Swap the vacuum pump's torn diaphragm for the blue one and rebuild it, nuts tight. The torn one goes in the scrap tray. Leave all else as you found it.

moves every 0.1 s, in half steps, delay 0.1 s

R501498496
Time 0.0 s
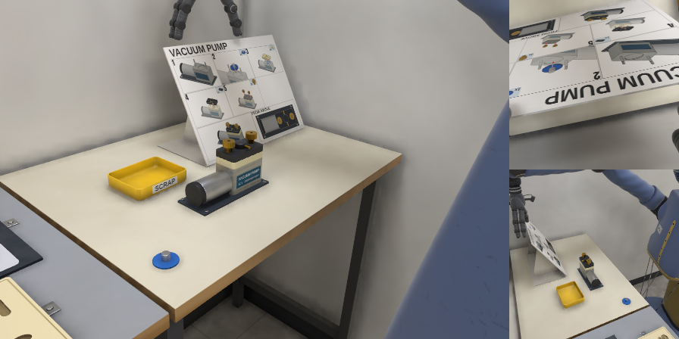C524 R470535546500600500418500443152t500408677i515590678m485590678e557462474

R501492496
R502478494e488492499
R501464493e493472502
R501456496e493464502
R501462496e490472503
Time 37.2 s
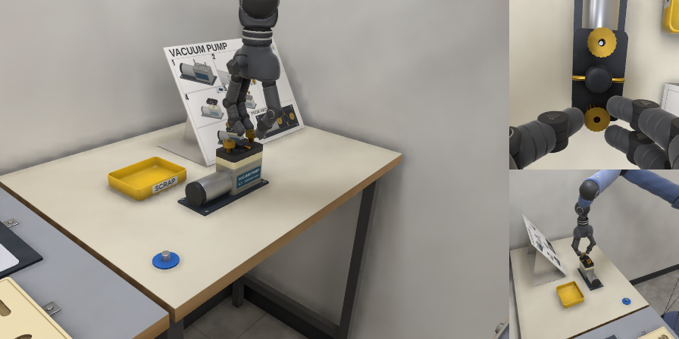C524 R502576474500600500428500569020t500479676i515521678m485521677e609473461

hold
R500498497500494500500i500496501m500497501
R501500498500464500500t500503499i500498499m500498499
R501498498500428500500t500510497i500494497m500494497e499488494
R501496498500410500500t500516494i500489495m500490495
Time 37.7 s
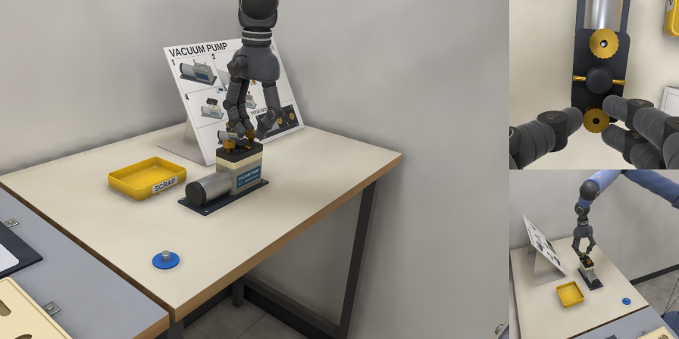C524 R502576474500600500412500548016t500479676i515518678m485517678e608470460

R501494498500406500500t500516494i500487495m500489496e497480490
R500496500500406500500t500516493i500487495m500489496
R498496499503406500500t500515494e493480489
R498494499503406500500
R498496499500404500500e490478487
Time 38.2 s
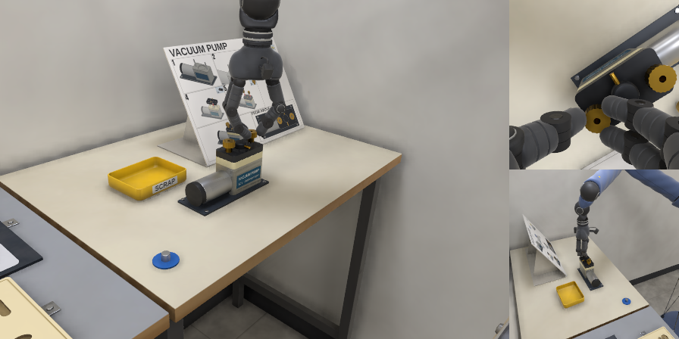C524 R502576474500600500408500460013t500481676i515516677m485517677e608464457

R497496500500402500500
R497494498501402498500
R497496498501404498500e487476484
R497496498500402500500
R497496498500402500500e488476483
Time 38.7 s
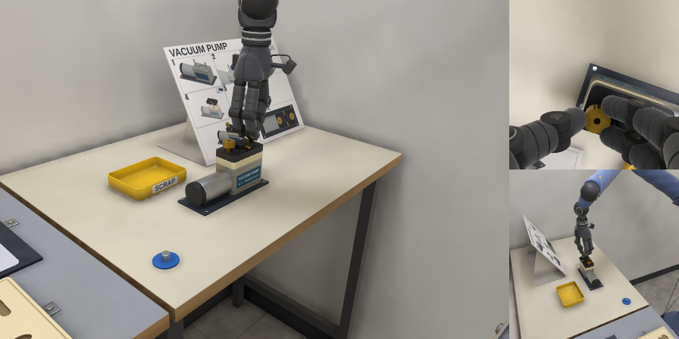C524 R501576475500600500478500403013t500481676i515516677m485516677e605456452

R497496498502402501500
R495496496502402501500
R495496496500402500500e482474481
R497496495501402498500
R497496495503402500500
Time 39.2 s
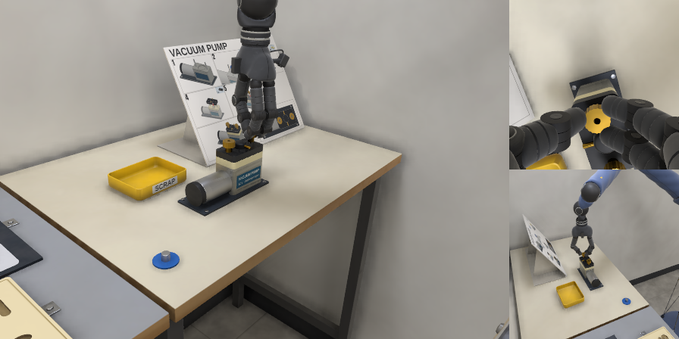C524 R501576475500600500566500425013t500481676i515516677m485516677e601448446

R497496495502400501500e485474478
R498496493500400500500
R498496493500398500500
R499498494500398500500e483474474
R499496494500398500500
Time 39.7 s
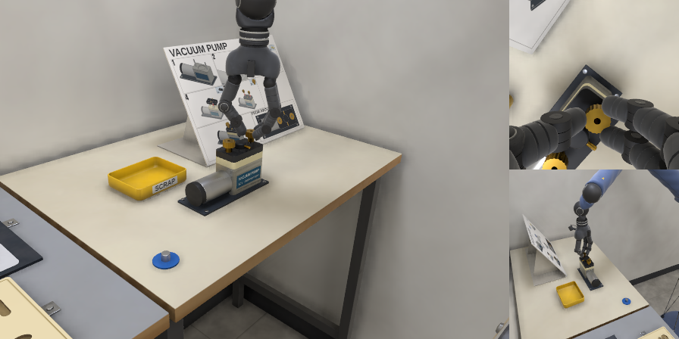C524 R500576474500600500599500512013t500481676i515516677m485517677e597440438

R499496494500400500500
R499494494500404500500e488486483
R502494494500406500500e497496495
R501494496500406500500e503502502
R501494496500406500500e503502505
